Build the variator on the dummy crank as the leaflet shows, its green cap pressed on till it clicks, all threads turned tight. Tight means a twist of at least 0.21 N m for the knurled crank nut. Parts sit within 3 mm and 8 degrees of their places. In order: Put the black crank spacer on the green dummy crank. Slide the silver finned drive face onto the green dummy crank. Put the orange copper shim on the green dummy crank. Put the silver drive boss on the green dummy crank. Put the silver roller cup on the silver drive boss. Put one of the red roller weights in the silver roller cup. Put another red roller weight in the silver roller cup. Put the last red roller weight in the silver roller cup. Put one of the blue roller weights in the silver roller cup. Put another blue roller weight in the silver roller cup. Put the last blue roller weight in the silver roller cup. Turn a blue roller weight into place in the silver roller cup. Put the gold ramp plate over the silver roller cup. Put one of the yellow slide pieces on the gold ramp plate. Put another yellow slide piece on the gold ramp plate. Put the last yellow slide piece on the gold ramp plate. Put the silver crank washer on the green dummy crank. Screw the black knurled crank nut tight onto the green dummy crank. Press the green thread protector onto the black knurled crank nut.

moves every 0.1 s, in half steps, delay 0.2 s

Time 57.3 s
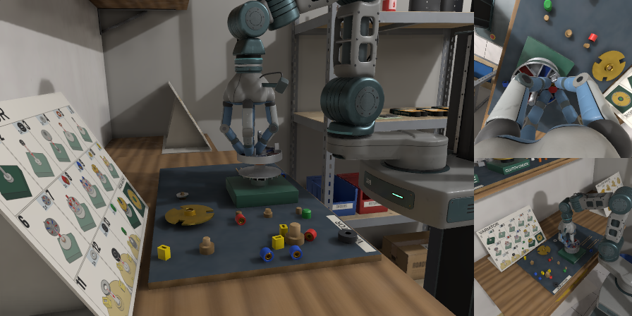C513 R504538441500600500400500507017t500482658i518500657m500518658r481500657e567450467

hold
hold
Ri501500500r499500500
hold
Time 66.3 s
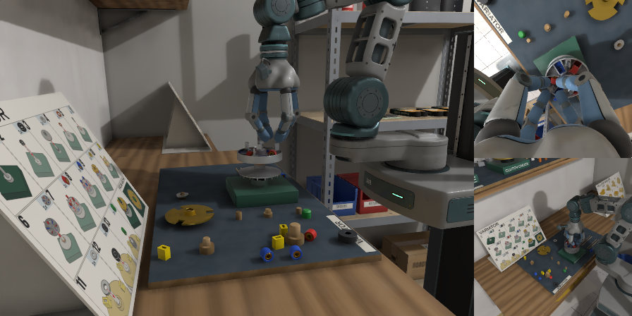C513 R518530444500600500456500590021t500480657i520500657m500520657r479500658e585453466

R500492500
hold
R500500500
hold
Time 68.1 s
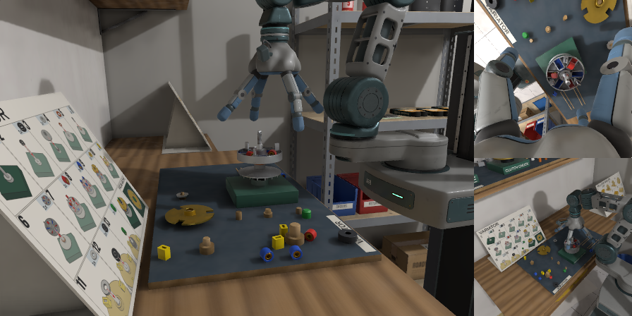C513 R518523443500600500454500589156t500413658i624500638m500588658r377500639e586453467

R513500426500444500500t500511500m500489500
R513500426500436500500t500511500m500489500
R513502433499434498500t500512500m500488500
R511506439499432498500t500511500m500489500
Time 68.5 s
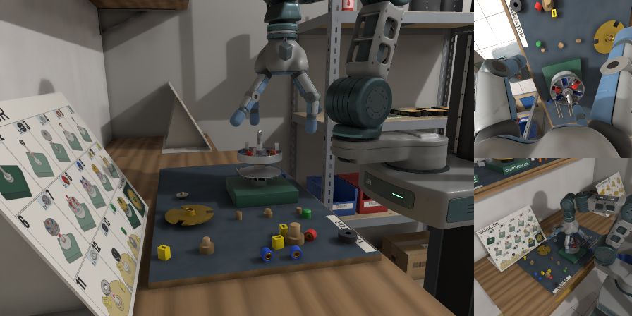C513 R520524430500600501428499570128t500427658i624500638m500574658r376500638e583453466

R511512443500432500500t500511500m500489500
R511518446498434501500t500512500m500489500
R509526451498434501500t500512500m500489500
R508530457499432498500t500512500m500488500
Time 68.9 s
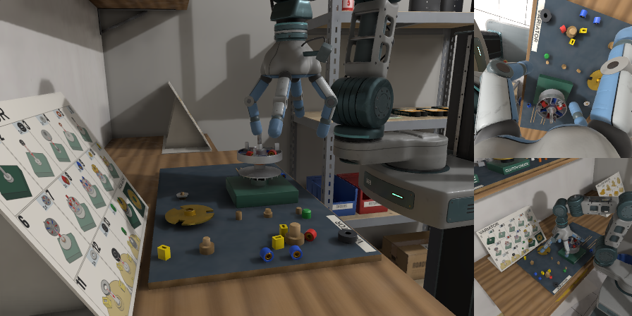C513 R523525417500600501403500526102t500441658i624500638m500562658r376500638e578451463

R510536460499432498500t500512500m500488500
R508540461500434500500t500512500m500488500
R507542464498434501500t500513500m500488500
R507544464498432501500t500513500m500487500
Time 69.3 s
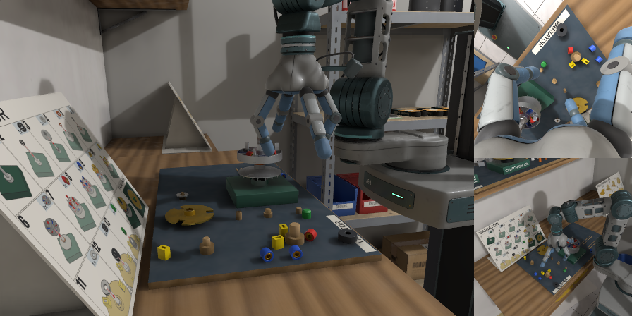C513 R525532407500600501403500476074t500456658i624500638m500549658r376500638e573450459

R507546464500432500500t500513500m500487500
R508550461500434500500t500506500m500487500
R509554458498436501500t500503500m500492500
R509556458498438501500t500505498i499500501m500494498r501500501
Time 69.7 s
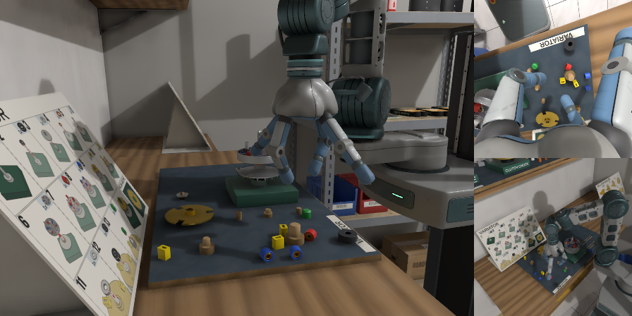C513 R526542399500600501427501432044t500471658i624500638m500534658r376500638e567450453

R507554464500448500500t500503500i500500499m500496500r500500499
R505546472500464500500t500504499i499500501m500495498r501500501
R504534482498480501500t500503499i496500504m500494498r504500504
R502520492497492499500t500499500i501500499m500499500r499500499
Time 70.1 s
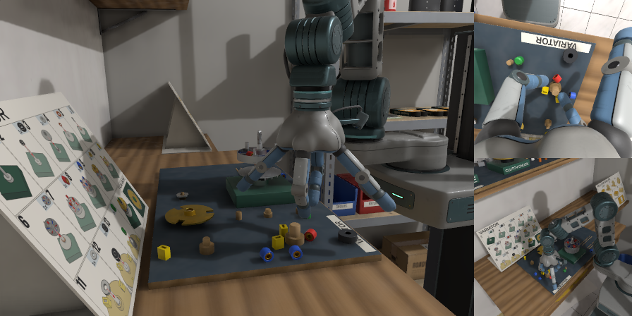C513 R528554391500600501461501408032t500476657i623500639m500526657r377500639e561451444

R502510499i501500499m500501501
R498504501500500500500
hold
hold
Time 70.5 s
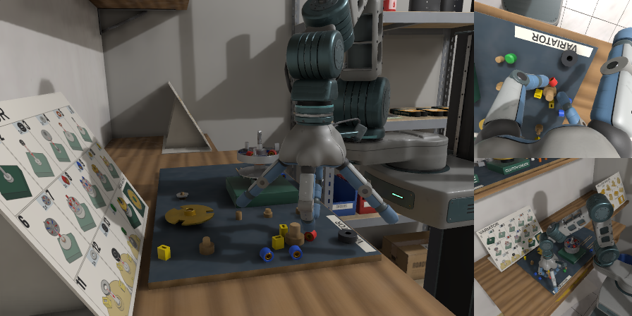C513 R528558389500600500467500406030t500475657i623500639m500524657r377500639e559452440

hold
hold
R501512502500496500500
R501524502500494500500
R500528500500494500500
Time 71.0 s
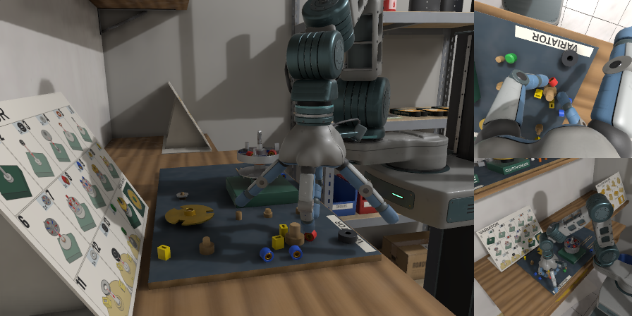C513 R528558389500600500467500406031t500475657i624500638m500525657r376500638e559452440

R500524500
R500514500
hold
hold
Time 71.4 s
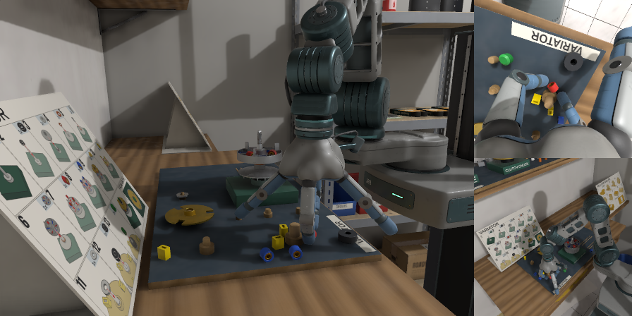C513 R528564389500600500470500404031t500475657i624500638m500525657r376500638e558453437

hold
Rt500504500m500496500
hold
Rt500504500m500496500
Rt500504500m500495500
Rt500504500
Rt500504500m500495500
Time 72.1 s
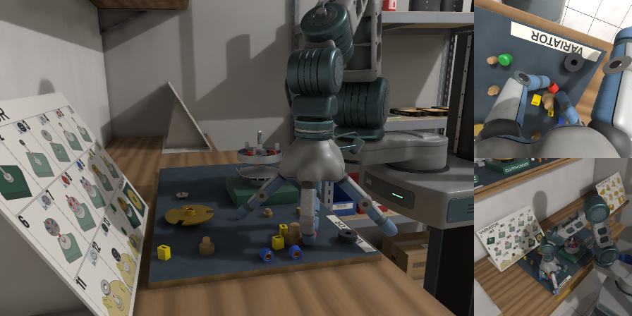C513 R528564389500600500470500404025t500478657i624500638m500522657r376500638e558453437

Rt500505500m500495500
Rt500505500m500495500
Rt500505500m500495500
Rt500501499m500497498
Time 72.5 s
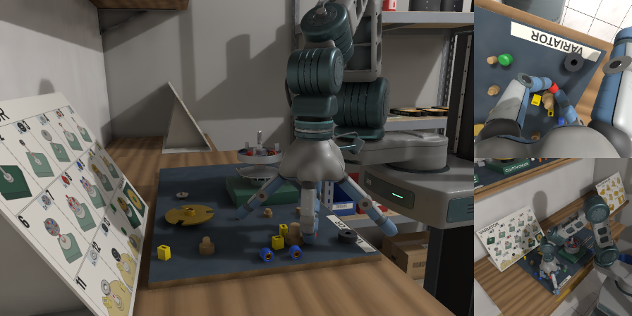C513 R528564389500600500470500404014t500483657i624500638m500516657r376500638e558453437

Rt500503497i495500505m500493496r503500503
Ri493500506r506500505
Rt500506498m500492497r507500506
Ri494500505r506500505
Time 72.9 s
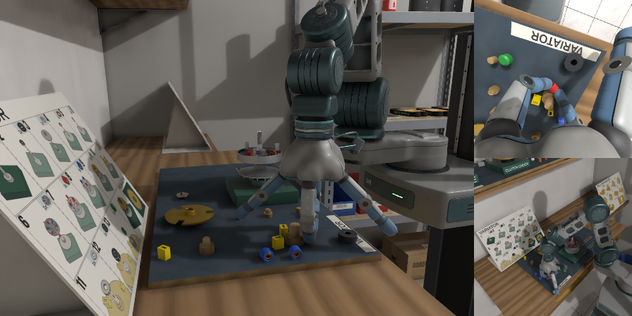C513 R528564389500600500470500405011t500485657i623500639m500515658r376500638e558453437

R500492500i494500505m500493497r507500505
R500480500t500505498i494500504r506500505
R508474514i498500501r506500504
R521478537
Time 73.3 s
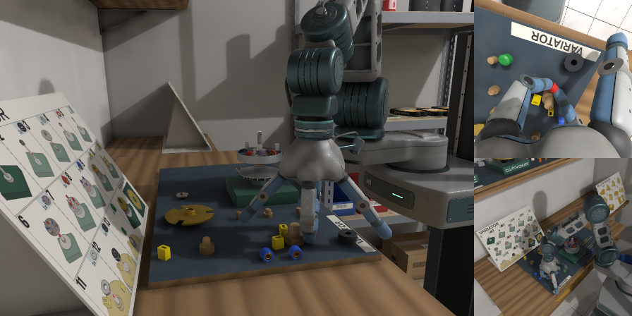C513 R528563389500600500470500404010t500486658i616500645m500515658r384500645e558453437

R526496545i497500502r501500501
R520516535i494500504r503500502
R509526520
R504522507r500500499
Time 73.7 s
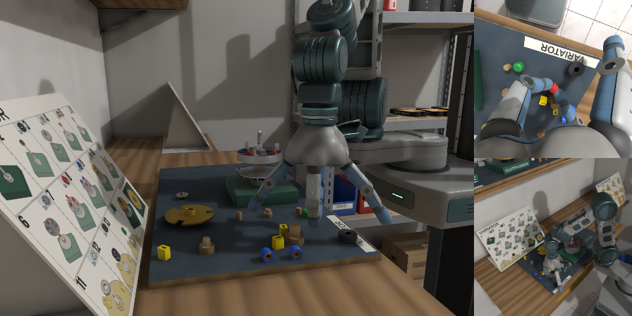C513 R532560395500600500470500404010t500486658i613500647m500515658r389500649e562451445

R501512502r500500499
Rr501500501
R500500500
hold
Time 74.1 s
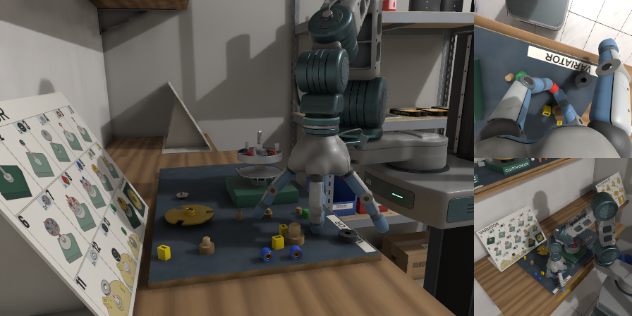C513 R533564398500600500470500405010t500486658i607500651m500515658r391500649e561451444

Rr501500500
Rt500502499m500496498r500500499
Rt500499500m500499500r499500499
Rt500498500m500502500
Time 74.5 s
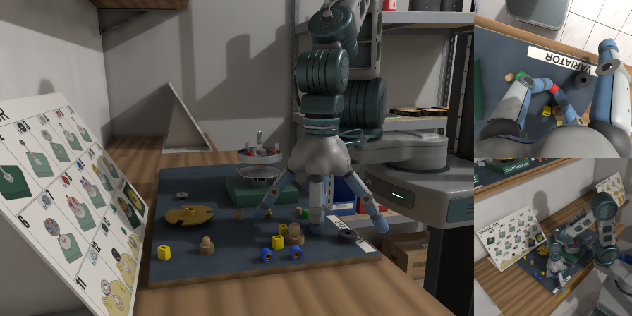C513 R533564398500600500470500405010t500486658i607500651m500515658r392500651e561451444

Rt500496500m500504500
Rt500490500i505500497m500511500r496500497
Rt500490500i511500493r491500493
Rt500493500i513500490m500507500r488500491
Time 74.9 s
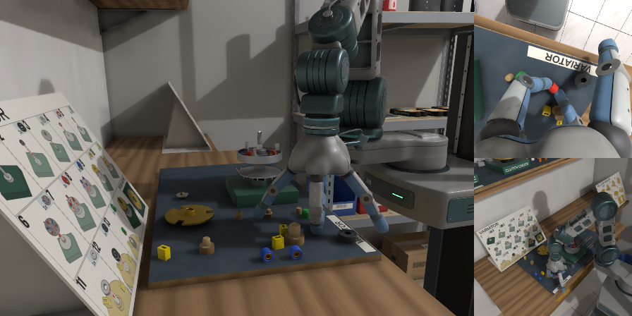C513 R533564398500600500470500404014t500483658i607500651m500516658r391500650e561451444

Rt500498500
Ri507500494r494500495
Ri505500496r496500496
R500490500r497500497
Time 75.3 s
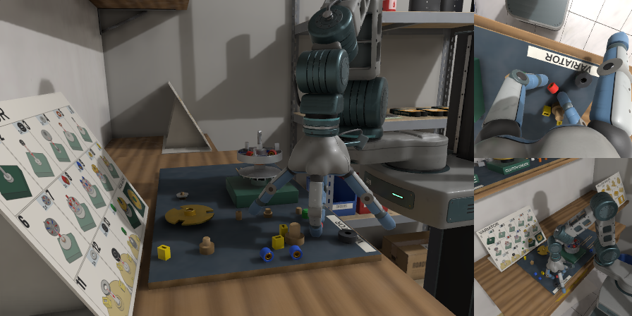C513 R533564398500600500470500404033t500474658i619500643m500526658r381500642e561451444

R500476500i502500498
R500466500
R500466500i501500499
R500476500
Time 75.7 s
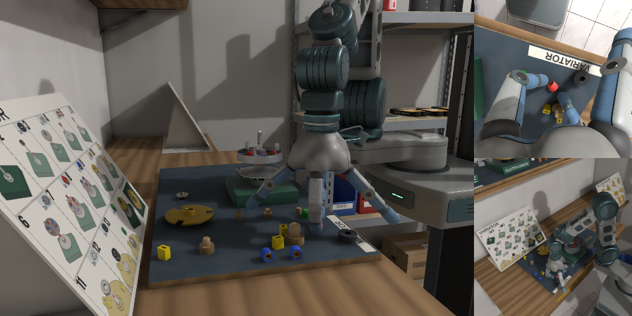C513 R533562398500600500470500404033t500474658i623500639m500526658r377500639e562451446

R500490500r499500500
hold
R500500500
hold
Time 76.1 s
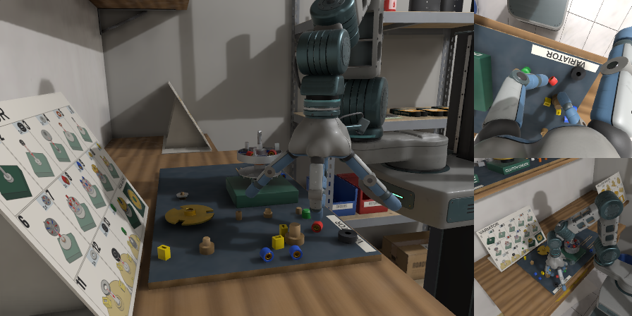C513 R533557398500600500470500405033t500474658i624500638m500526658r376500638e564451449

hold
Rt500497501i499500501m500503501r501500501
Rt500481505i492500507m500519505r508500507
Rt500457506i481500514m500544506r519500514
Rt500443500i474500517m500559500r527500517
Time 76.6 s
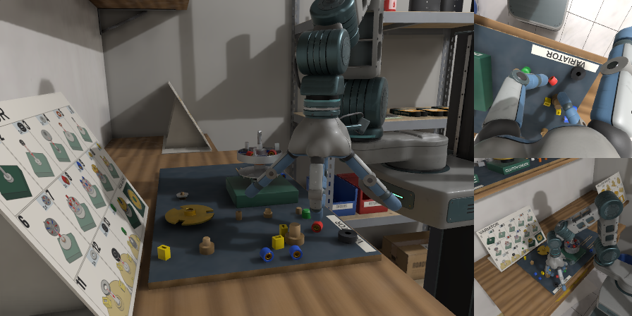C513 R533557398500600500470500405033t500474658i624500638m500526658r376500638e564451449

Rt500454495i476500513m500552494r524500513
Rt500471493m500532493
Rr507500503
hold
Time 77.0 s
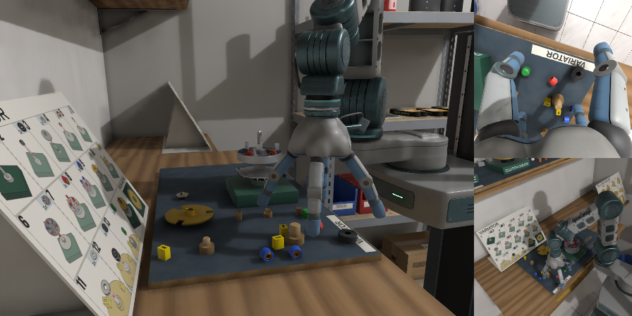C513 R533557398500600500470500405151t500415660i598500656m500585660r402500655e564451449

hold
R500492500t500512500i488500500m500489499r513500500
R500486500i487500500m500489500r513500500
R500484500t500512500i488500500m500489500r512500500
R500484500t500511500i489500500m500489500r511500500
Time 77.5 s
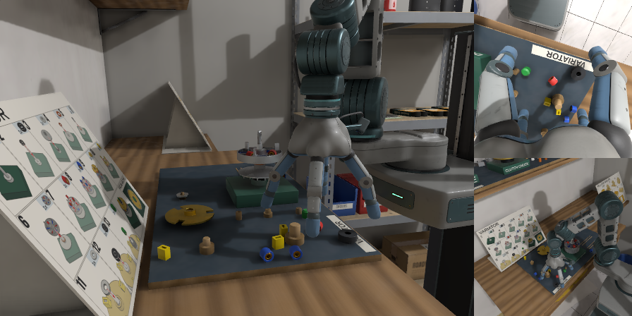C513 R533556398500600500470500405161t500409658i591500658m500591658r408500658e564451449

R500488500500490500500t500512500i488500500m500489500r512500500
R500494500500480500500t500511500i489500500m500489500r512500500
R500498500500474500500t500511500i489500500m500490500r511500500
R500498500500474500500t500511500i489500500m500489500r511500500
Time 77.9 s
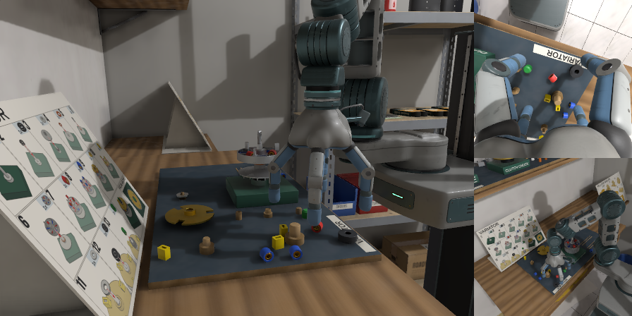C513 R533553398500600500473500404132t500426658i575500658m500576658r424500658e565450451

R498502501500472500500t500511500i489500500m500489500r512500500
R498508501500470500500t500511500i489500500m500489500r511500500
R500510500500468500500t500512500i488500500m500489500r512500500
R500510500500468500500t500512500i488500500m500489500r512500500
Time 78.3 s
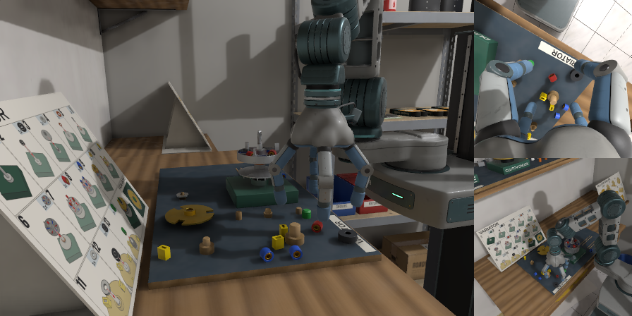C513 R533553398500600500493500400106t500440658i563500658m500564658r438500658e564450451

R500510500500474500500t500512500i488500500m500488500r512500500
R500508500500480500500t500513500i488500500m500488500r512500500
R501508502500482500500t500513500i487500500m500487500r513500500
R501508502500482500500t500513500i487500500m500487500r513500500
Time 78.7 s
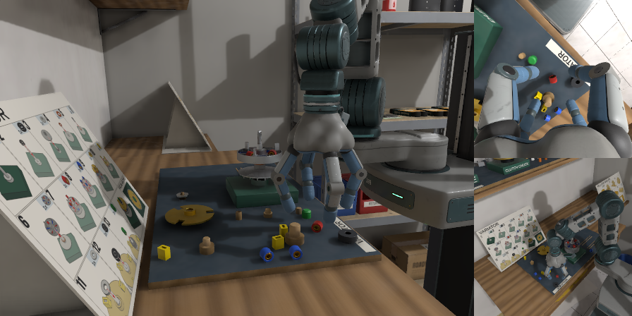C513 R533555398500600500515500401079t500454658i549500658m500551658r451500658e563451450

R500508500500488500500t500513500i487500500m500486500r513500500
R499506498t500506500i487500500m500486500r513500500
R500506500t500506500i494500500m500487500r506500500
R500504500i494500499m500493499r506500499
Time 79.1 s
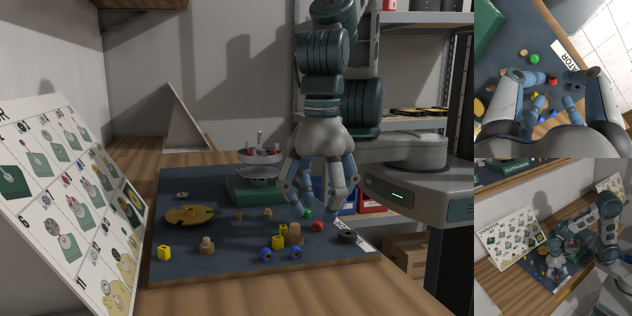C513 R533556398500600500526500403052t500468658i536500658m500539658r464500658e562451450

R500502500t500503499
Rt500505498i492500497m500494497r508500497
Rt500501500i498500500m500499500r502500500
hold
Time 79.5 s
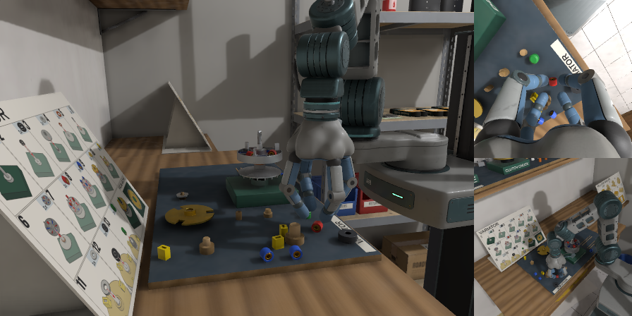C513 R533558398500600500527500404031t500476658i526500657m500525658r474500657e562451449

Rt500498501
hold
hold
R501512502500490500500
R501524502500480500500
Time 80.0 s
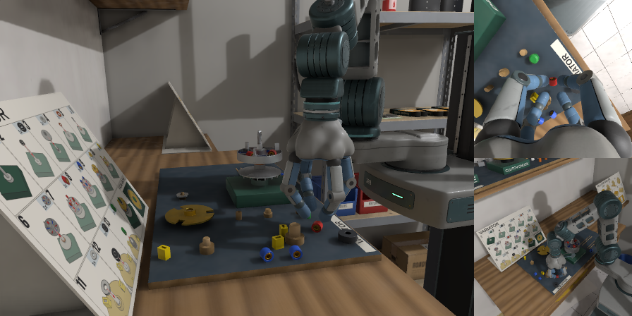C513 R533558398500600500527500404029t500476658i524500657m500524657r476500657e562451449

R500530500500482500500
R500526500
R501516502
hold
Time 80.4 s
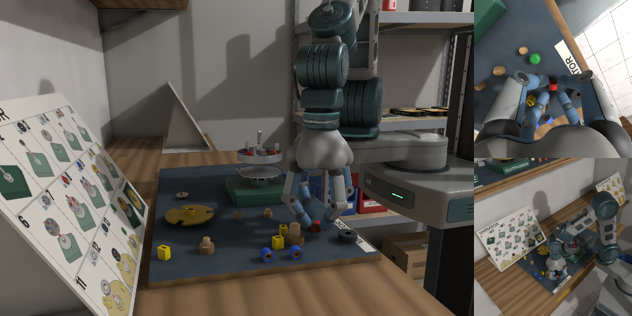C513 R533563398500600500537500407029t500476658i524500657m500524657r476500657e561452447

hold
hold
R500500500500498500500t500506500i495500500m500495500r505500500
hold
Rt500506500i495500500m500495500
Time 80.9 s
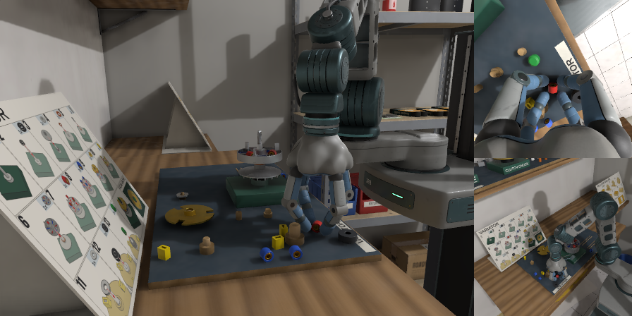C513 R533564398500600500537500407029t500476658i524500657m500524657r476500657e560452446

Rt500506500i495500500m500495500r505500500
Rt500506500i495500500m500495500r505500500
Rt500500499i495500500m500499500r501500500
R500500500t500503498i498500499m500496498r503500499
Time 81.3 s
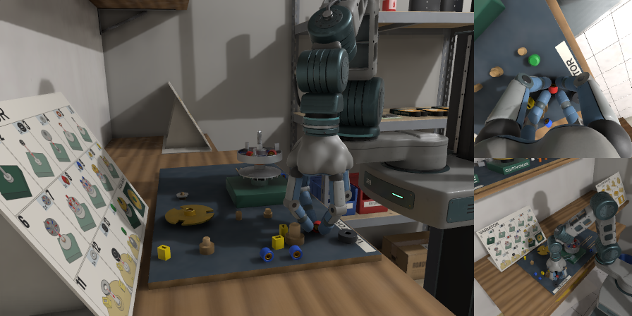C513 R533564398500600500538500407019t500482658i519500657m500520658r481500657e560452446

Rt500506496i494500496m500491495r507500496
Rt500506498i495500497m500493497r506500497
hold
R500490500i496500499
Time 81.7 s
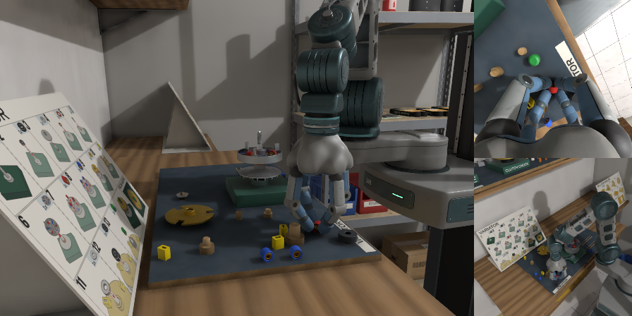C513 R533564398500600500538500407018t500483658i518500658m500519658r481500658e560452446

R500474500500502500500i496500498r505500498
R497446506500510500500
R492418518500522500500
R488396528500536500500m500493497
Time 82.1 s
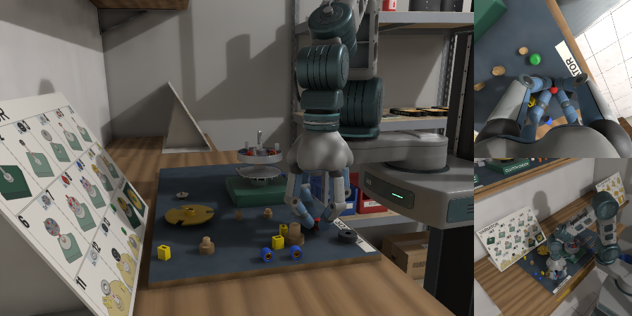C513 R533561398500600500537500407016t500484658i517500658m500519658r482500658e561451447

R485388534500550500500i495500498r506500497
R482388540502560499500m500492497r507500497e525500557
R478392550502564499500
R470412568502564499500
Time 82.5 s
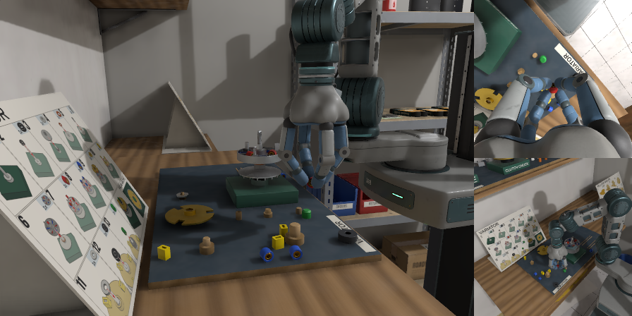C513 R531544402500600500519500402016t500484658i517500657m500519658r482500658e568450460

R462442586502562499500
R455470604502556499500
R451488613502548499500
R450498614500532500500
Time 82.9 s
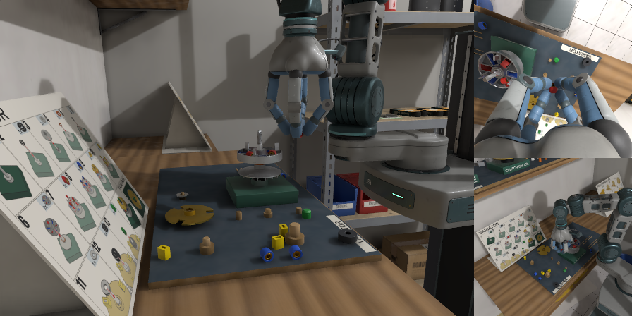C513 R526524414500600500473500404016t500484658i517500657m500519658r482500658e573451470

R450500611500514500500
R454514605
R460534592
R472552564
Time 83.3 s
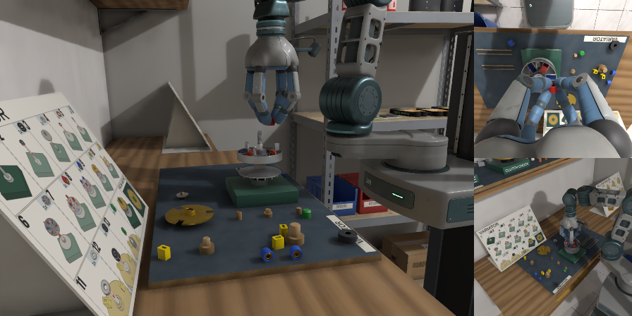C513 R514521441500600499446500416016t500484658i517500657m500519658r482500658e576451477

R486558528
R496550505
R501532497
R502516499
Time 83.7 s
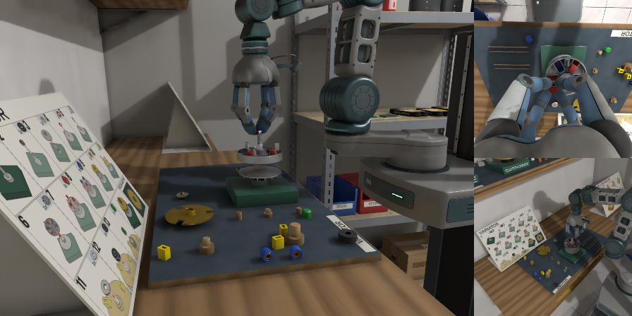C513 R508531455501600499446500416016t500484658i517500657m500519658r482500658e574450479

hold
hold
hold
hold
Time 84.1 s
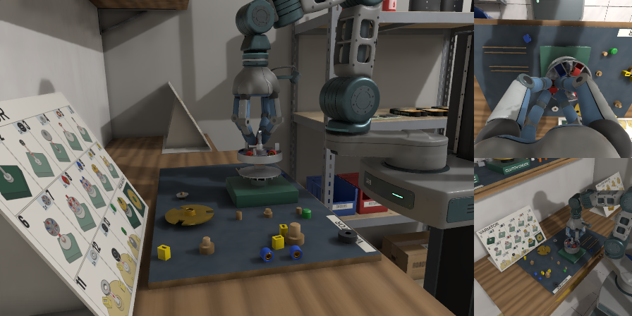C513 R508535455500600500446500416016t500484658i517500657m500519658r482500658e573450479

hold
R499508498500502500500
R499516498
R500516500
R501512502
hold
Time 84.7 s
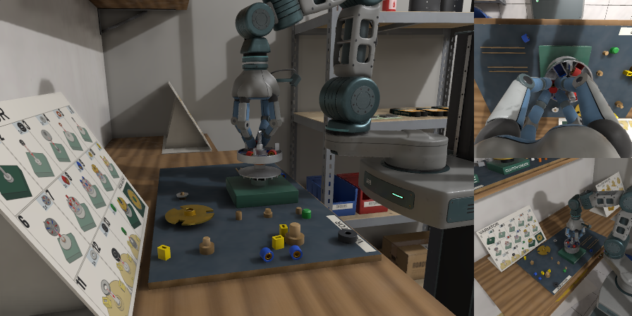C513 R508537454500600500445500416016t500484658i517500657m500519658r482500658e572450478

R500502500m500492496r506500497
hold
hold
hold
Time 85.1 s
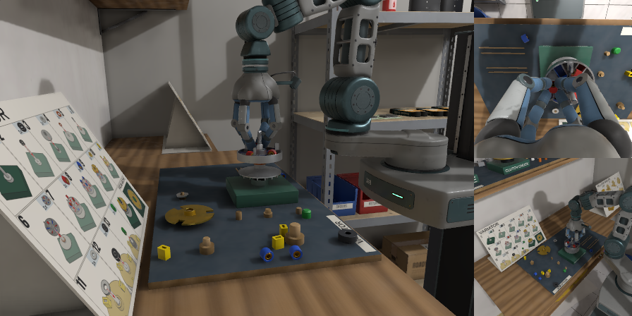C513 R508538455500600500445500416016t500484658i517500657m500519658r482500657e572450478

Rt500502499i497500499m500496498r503500499
Rt500499500i501500500m500500501r500500501
Rt500498500i502500500m500502500r498500500
Rt500497500i503500500m500503500r497500500
Rt500498500
